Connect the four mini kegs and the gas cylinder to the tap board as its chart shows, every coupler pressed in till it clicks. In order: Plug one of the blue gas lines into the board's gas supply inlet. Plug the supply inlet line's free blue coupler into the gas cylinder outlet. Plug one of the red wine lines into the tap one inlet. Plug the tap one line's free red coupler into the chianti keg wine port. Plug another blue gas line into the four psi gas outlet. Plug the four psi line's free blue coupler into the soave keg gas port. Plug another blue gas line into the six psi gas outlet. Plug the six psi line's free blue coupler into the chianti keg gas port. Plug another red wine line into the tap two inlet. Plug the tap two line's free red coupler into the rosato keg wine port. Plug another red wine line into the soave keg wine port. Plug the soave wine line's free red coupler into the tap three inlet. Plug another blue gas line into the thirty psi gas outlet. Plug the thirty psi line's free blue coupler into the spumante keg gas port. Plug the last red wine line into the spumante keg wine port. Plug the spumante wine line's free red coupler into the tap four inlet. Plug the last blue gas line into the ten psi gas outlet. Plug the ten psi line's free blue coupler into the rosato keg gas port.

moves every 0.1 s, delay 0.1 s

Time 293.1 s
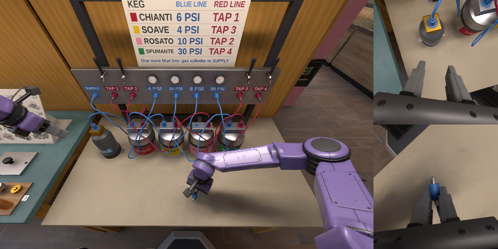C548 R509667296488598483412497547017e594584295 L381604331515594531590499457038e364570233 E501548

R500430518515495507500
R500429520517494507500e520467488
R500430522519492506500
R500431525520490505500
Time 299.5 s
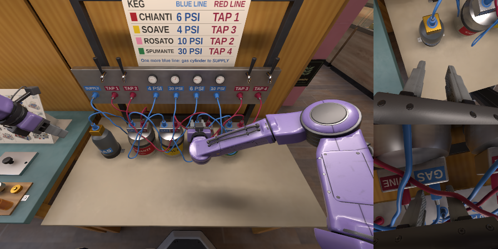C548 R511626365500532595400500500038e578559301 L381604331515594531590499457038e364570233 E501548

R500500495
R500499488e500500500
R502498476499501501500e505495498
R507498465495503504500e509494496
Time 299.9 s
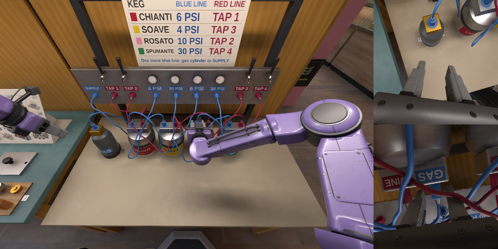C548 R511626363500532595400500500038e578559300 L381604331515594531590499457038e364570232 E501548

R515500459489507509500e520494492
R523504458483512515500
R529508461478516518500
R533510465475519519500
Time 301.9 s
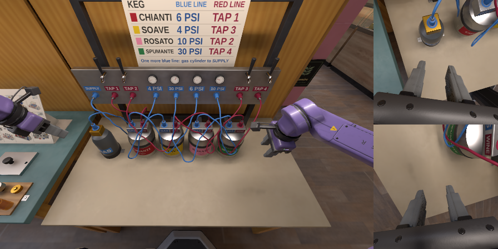C548 R580617321503599515517484597038e631570246 L381604331515594531590499457038e364570233 E501548

R553480506502533511500
R552481507503533511500
R550481509504533512500
R549482510505533513500
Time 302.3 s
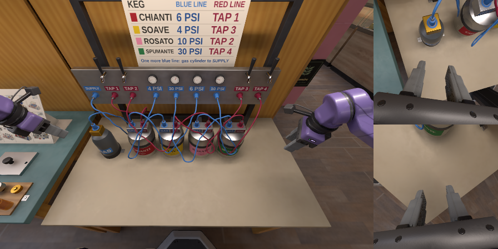C548 R599610324496598518557488581038e633573237 L381604331515594531590499457038e364570233 E501548

R544484510505531513500
R537487510504527512500
R527491509504522510500
R519496507503517508500
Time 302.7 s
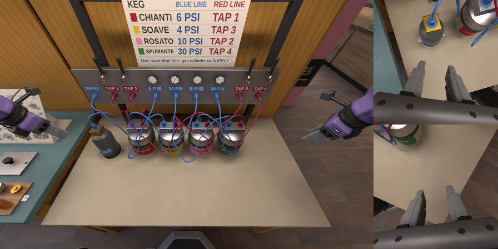C548 R614604327488596526584496554038e633575233 L381604331515594531590499457038e364570233 E501548

R512499504502511505500
R506500502
R502500501501502501500
hold
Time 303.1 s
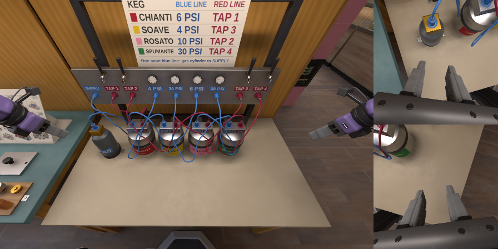C548 R618604329486594530591500542038e633575232 L381604331515594531590499457038e364570233 E501548

hold
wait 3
R499500499
hold
hold
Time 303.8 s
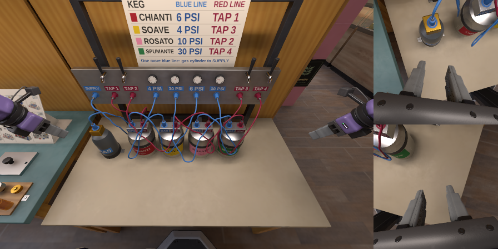C548 R618604329486594531591500542038e633576231 L381604331515594531590499457038e364570233 E501548

hold
hold
hold
hold
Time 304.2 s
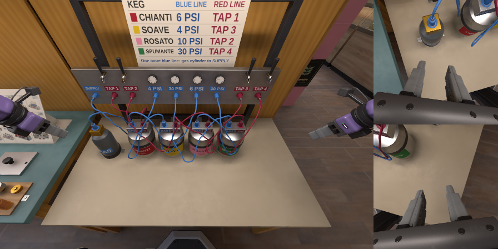C548 R618604329486594531591500542038e633576231 L381604331515594531590499457038e364570233 E501548

hold
hold
hold
hold
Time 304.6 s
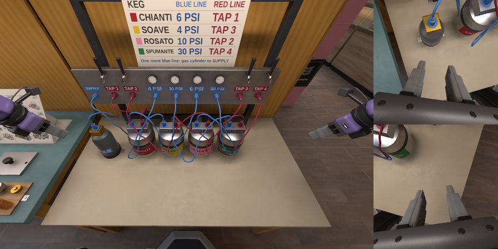C548 R618604329486594531591500542038e633576231 L381604331515594531590499457038e364570233 E501548

done
